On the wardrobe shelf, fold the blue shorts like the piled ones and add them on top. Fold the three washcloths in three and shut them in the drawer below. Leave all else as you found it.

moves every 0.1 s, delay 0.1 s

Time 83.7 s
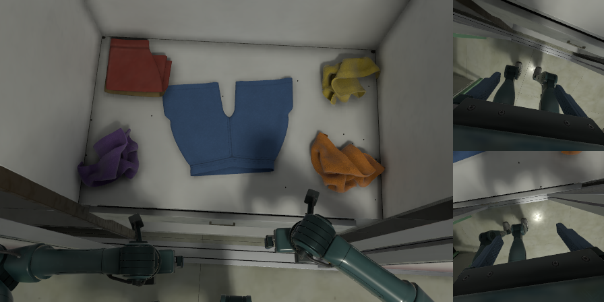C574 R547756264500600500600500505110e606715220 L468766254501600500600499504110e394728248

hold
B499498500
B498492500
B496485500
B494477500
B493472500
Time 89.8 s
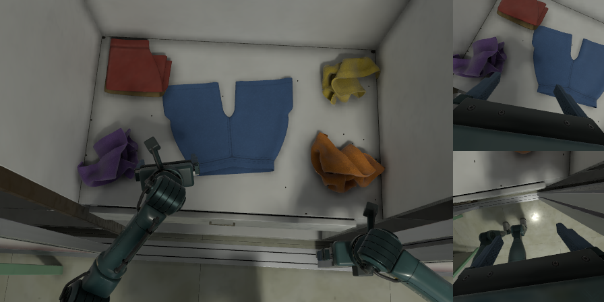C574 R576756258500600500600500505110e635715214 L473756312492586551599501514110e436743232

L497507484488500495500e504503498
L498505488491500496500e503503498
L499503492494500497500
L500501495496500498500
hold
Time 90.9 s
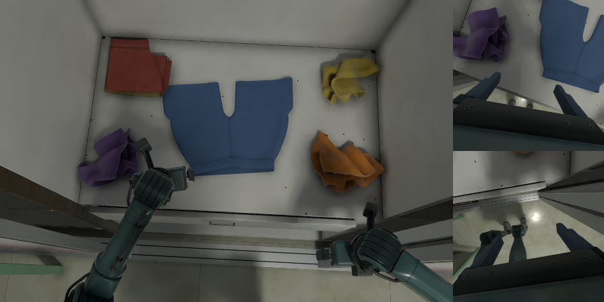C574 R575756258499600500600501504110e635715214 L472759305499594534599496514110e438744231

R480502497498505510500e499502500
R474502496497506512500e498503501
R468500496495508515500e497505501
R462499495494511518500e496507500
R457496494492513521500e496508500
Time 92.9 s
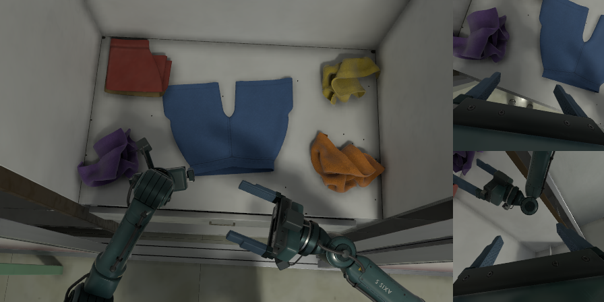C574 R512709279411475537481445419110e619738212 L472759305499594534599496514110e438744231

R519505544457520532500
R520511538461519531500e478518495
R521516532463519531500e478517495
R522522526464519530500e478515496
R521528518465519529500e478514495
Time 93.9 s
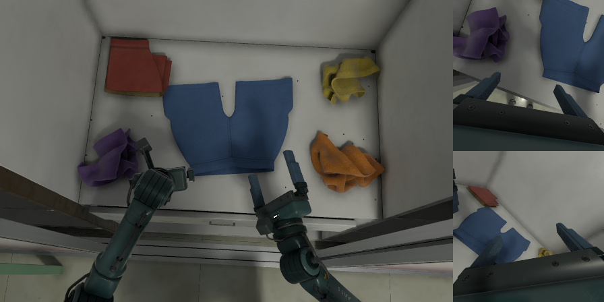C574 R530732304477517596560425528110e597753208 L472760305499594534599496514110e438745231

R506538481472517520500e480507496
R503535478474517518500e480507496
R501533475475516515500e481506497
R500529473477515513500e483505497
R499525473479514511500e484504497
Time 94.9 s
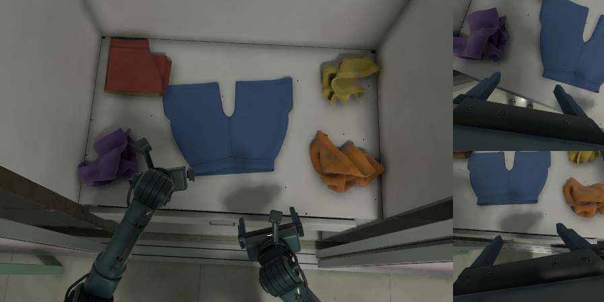C574 R531761280497579561597489520110e580758203 L472760305499594534599496514110e438744231

R498506485491505502500e492501499
R499505489493504502500e494500500
R499503492495503501500e497500500
hold
R499500499
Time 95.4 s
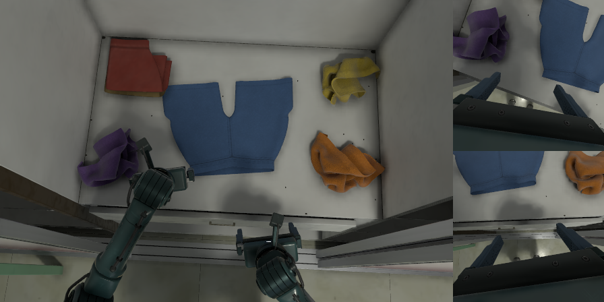C574 R531764274498586550599495513110e577759202 L472759305499594534599496514110e438744231

hold
hold
hold
B506501498
B517502494
B525503491
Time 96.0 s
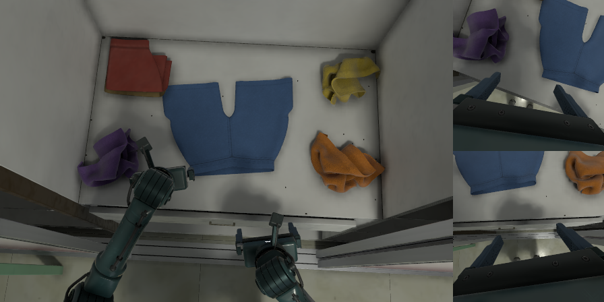C574 R531764275498586550599495513110e576759203 L472759306499594534599496514110e438744231

B522502493
hold
hold
B499500500
R500500500 B502500499
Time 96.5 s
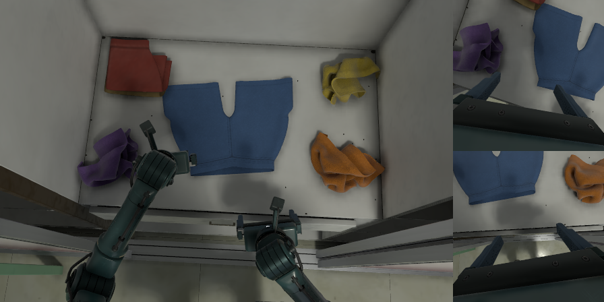C574 R531764282499586550599494511110e576759210 L473759314499594534599496512110e438744241

B504500498
B505501498
B505501498
B506501498
B507500498
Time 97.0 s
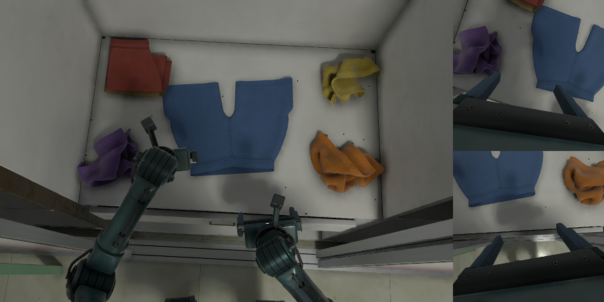C574 R531764284499586550599494511110e576759211 L474759317500594534599496512110e438744243

B508501498
B508501497
B509501497
B510501497
B510501497
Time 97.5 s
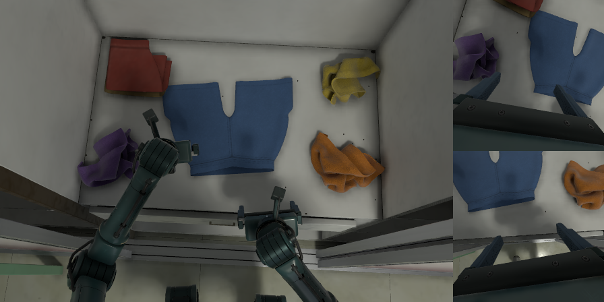C574 R532764288500586550599494510110e575759215 L475759321500594534599496511110e438744247

B510501496
B510501496
B511501496
B511501496
B511501496
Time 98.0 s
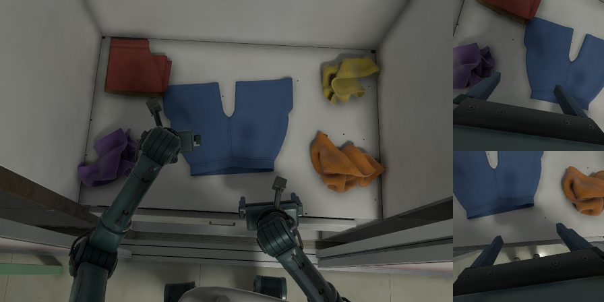C574 R533764293501586550600494508110e575759219 L476759327500594534600496509110e438744254

B511501497
B511501497
B511501496
B511501496
B510501497
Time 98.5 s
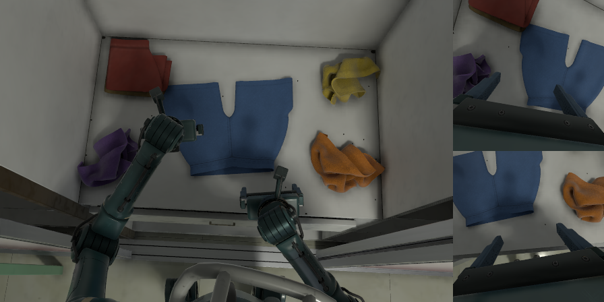C574 R534764299501586550600494507110e575759224 L477759334501594534600496508110e438744261

B509501497
B509501497
B509501497
B508501497
B507501497
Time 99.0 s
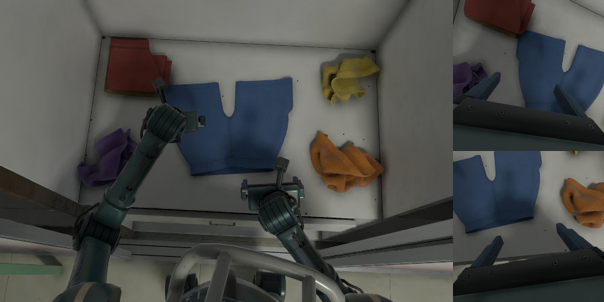C574 R534764303502587550600494506110e575759228 L478760339501594534600496507110e439744267

B506501498
B505500499
B505500499
B504500498
B503501499
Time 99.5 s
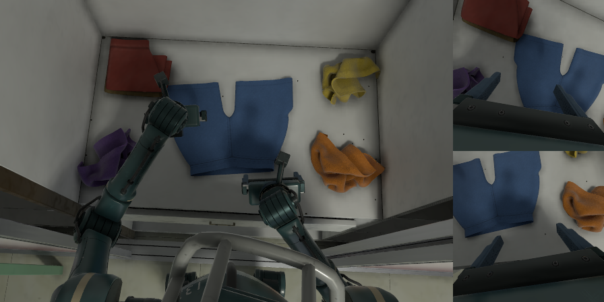C574 R535764306502586550600495505110e575759231 L479759342501594534600496506110e439744270

hold
hold
hold
hold
hold
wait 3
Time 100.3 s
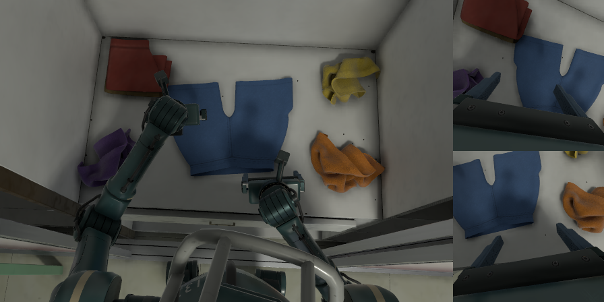C574 R535764307502586550600494505110e575759232 L479759343502594534600496506110e439744271

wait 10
R485499503501500500490 L497500505500500500490
R470497506501500500480 L493500510500500500480
R462496508501500500500 L491501512
R463497508501500500479e477497519 L492501511500500500479
R463497507e483495522 L493501511
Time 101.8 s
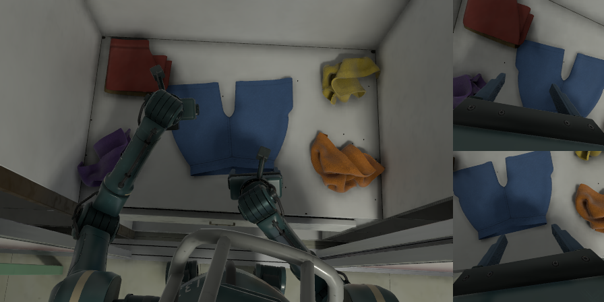C574 R523763309502586551600494505087e567759236 L476760346502594534600496506087e438743272

R463497507501500500487e483493523 L492500512500500500487
R463497507502500500500e482492521 L491501512
R463497507502500500489e483491523 L492501512500500500489
R464496508e486489527 L493500512
R464496508501499501489e487486529 L492500512500500500489
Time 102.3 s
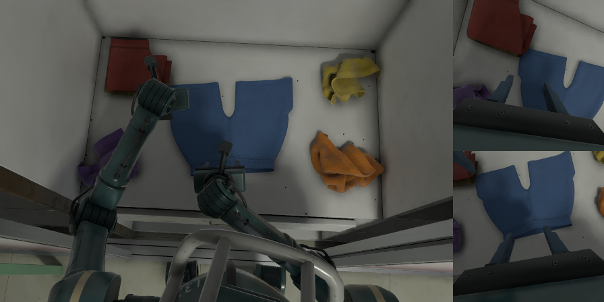C574 R503761313503585553600494504060e557755248 L472760353502594534600496506060e437741275

R464497508501499501500e486484529 L492501511
R466497507501500501500e483485522 L493500510
R478498504e487491511 L495500507
R492499501
hold
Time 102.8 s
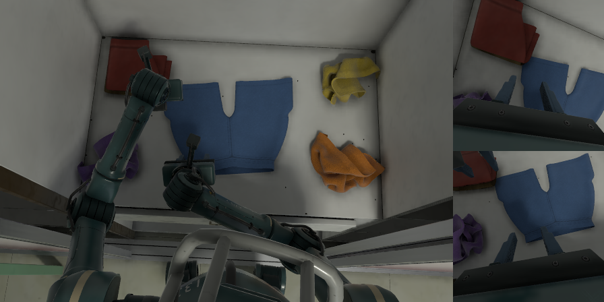C574 R488760316502584554600494504050e549748260 L469760358502594534600496506050e436739278

hold
R500501500 L500501500
R500505500e501505500 L500505500e500505500
R500513500e500513500 L501513500e500513500
R501521500e501520500 L500522500e500520499
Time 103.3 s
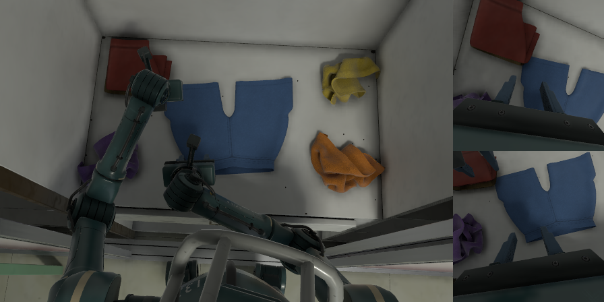C574 R488762316502584554600495505050e549748260 L469762358502594534600496506050e436739278

R500526500e501523499 L500526500e500523498
R500526500e501523498 L500526500e500523498
R500523500e500522499 L500522500e500522499
R500516500e499520502 L500516500e500520501
R500507500e499513503 Le500512502
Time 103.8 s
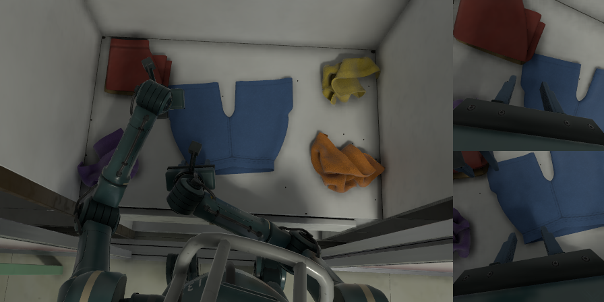C574 R488774316502584554600495505050e550760259 L469774358502594534600496506050e436751277

hold
L500499500
hold
hold
R499508503 L500509503
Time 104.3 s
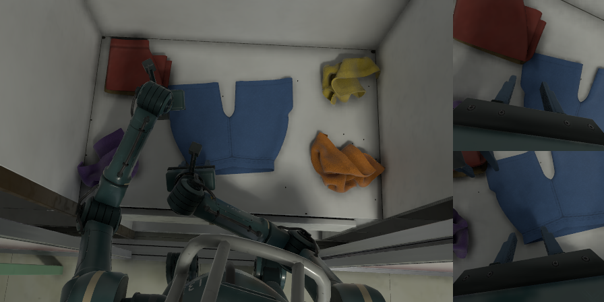C574 R488775316502584554600495505050e549763260 L469775358502594534600496506050e436754278

R499514506 L500516506
R499516506500500499500 L501518506500500501500
R499513504 L501514504
R499511501 L500512502
R500509500 L499510500
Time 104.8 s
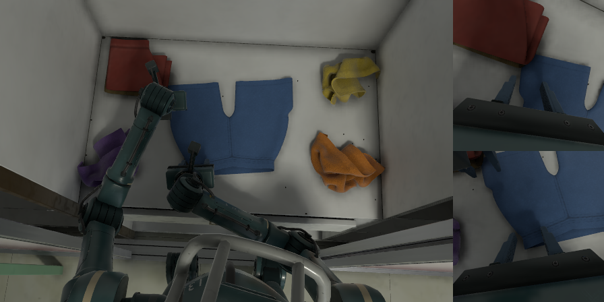C574 R487781318502584554600494505050e550763260 L469782360501594534600497506050e437754277

R500507500 L500508500
R500506500 L500505500
L500503500
hold
hold
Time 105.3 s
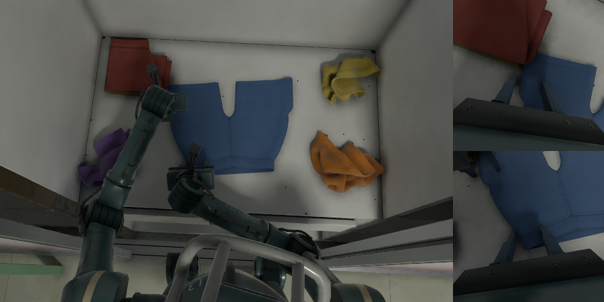C574 R487784318502584554600494505050e550764258 L469785360501594534600497506050e438755276

R500502500 L500502500
R500503500 L500503500
L500503500
L500503500500500500500
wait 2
R501503500500500499494 L501503500500500500494
R503503500500500499488 L503503500500500500488
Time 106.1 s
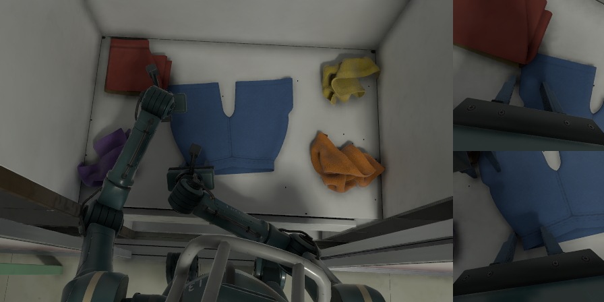C574 R487784318502584555600494505050e551764258 L469785360501594535600496506050e437755276

R504503500 L504503500
R506503501499500500490 L503503500499500501492
R506503501 L503503500
R505503501500500499493 L503503501499500501494
R504503501500500499500 L504503501
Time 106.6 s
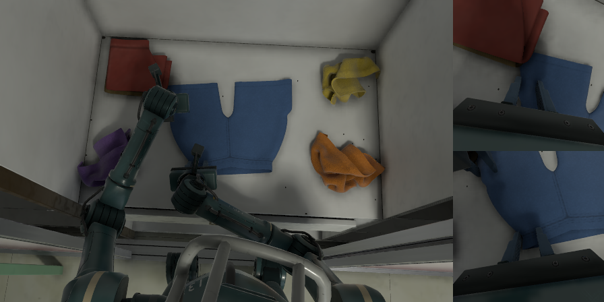C574 R489784318502584555600495505027e552765258 L471785360501594535600496506027e438755276

R503503501499500500494 L503503500500500500494
R504503501 L504503500
R504503500499500500493 L503503500500500500493
R504503500 L504503500
R504503500500500500495 L504503500499500501495
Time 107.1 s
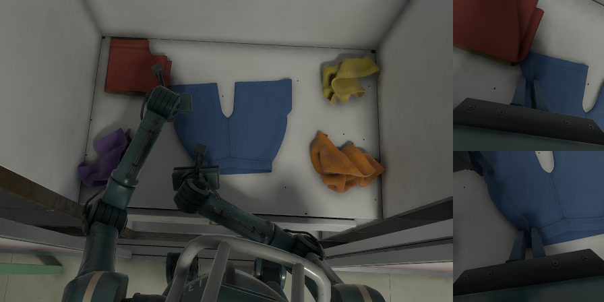C574 R491784318502584555600494505012e553765258 L473785360501594535600496506013e439755277

R504503500 L504503501
R504504500 L504503501500500500495
R505504500 L504503500500500500495
R505504500 L504504500
hold
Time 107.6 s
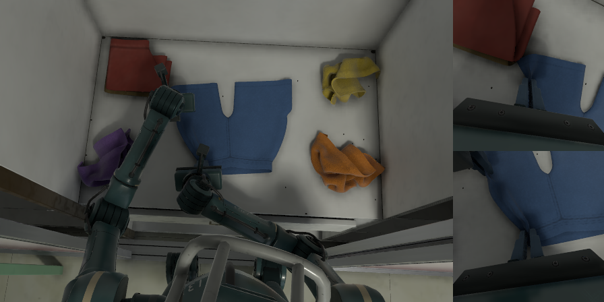C574 R492784318502583556600495505008e555765258 L474785360501594535600497506004e441755277

hold
L501504500500500499490
hold
L501504500499500500500
hold
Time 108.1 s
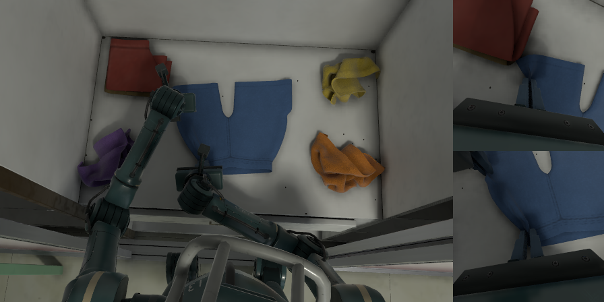C574 R492784318502583556600495505008e555765258 L475785360501594535600496506004e441755277

hold
hold
R502500500 L502498500
R503496500 L503492500
R503493500 L504487501
R503491500 L505485501
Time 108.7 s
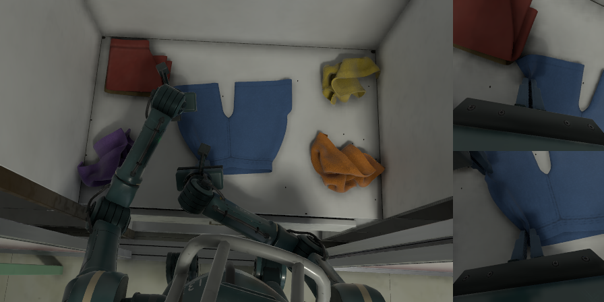C574 R493784318502583555600494505008e555765258 L475784360501594534600497506004e442755278

R503491501 L507485501
R503492501 L508486501
R504492500 L509486501
R504492500 L509486501
R505492501500500501500 L511485501501500499500
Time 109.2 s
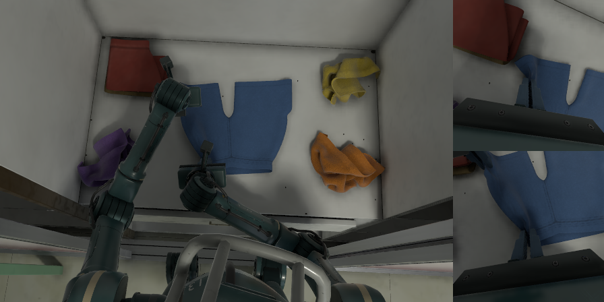C574 R495779318502584555600494505008e556765259 L479776361501594534600497506004e444752281

R507492501500500502500 L513485501501500498500
R510491501500499503500 L517483502501501498500
R511491500500499503500 L521482502501501498500
R513492501500499503500 L523483501501500498500
R514492501500499503500e514500501 L525483501501500497500
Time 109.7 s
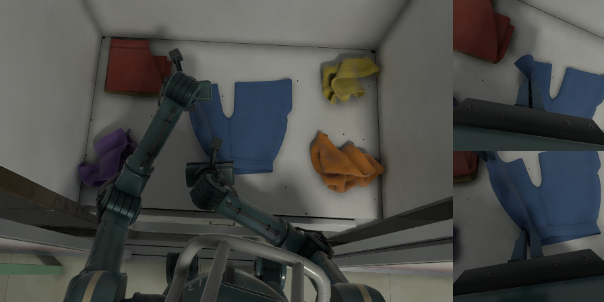C574 R499774319498583555600498506008e559765259 L487767361504593535600494505004e449749284

R515492501500499503500 L525485502
R515493501500499504500 L526487502501501498500
R514496501500499504500 L525492501501501498500
R514497501500500503500 L525494501501500497500
R513499501500499503500 L524498502501500497500
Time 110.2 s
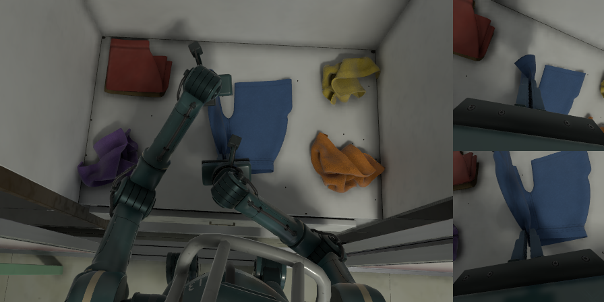C574 R506771319492583555600504508008e566766258 L500760362508593537599490504004e457745287

R513501501500499503500 L523501502502501498500
R513502501500499503500 L523504501502501498500
R513503501499499503500 L524506501502500497500
R513504501499499503500 L523508502501500497500
R513504501500499503500 L523509502501501498500
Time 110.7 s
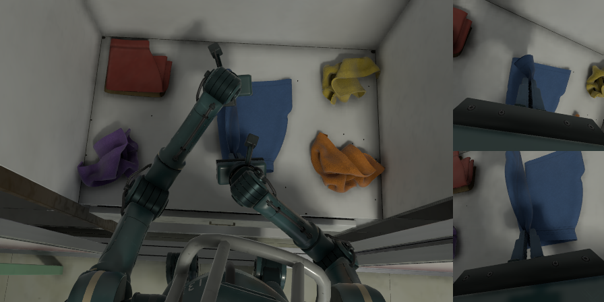C574 R513771320486583554599510510008e573767255 L513761363512591539599485504004e465743287

R513504501500499503500 L523509501502501498500
R512504500500499503500 L522510501502500498500
R511504500500500503500 L521511501501500497500
R511505500500499503500 L520510501
R510505501500499503500 L518510501501501498500
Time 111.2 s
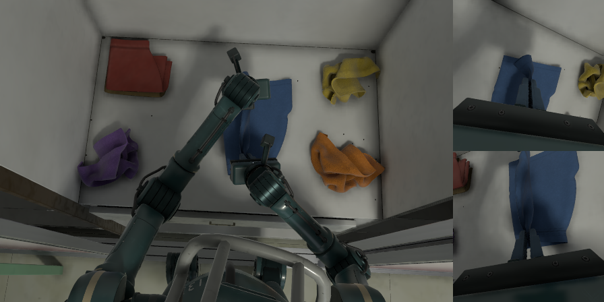C574 R520773320481582554598515511008e580768250 L525766364516590541598481503004e471743286

R509505501500499503500 L518511501
R508506500500499504500 L517513501501500498500
R508506500500499503500 L516513501
R508507500500499503500 L516514501501500499500
R508507500500499503500 L515515501501501499500e504495502
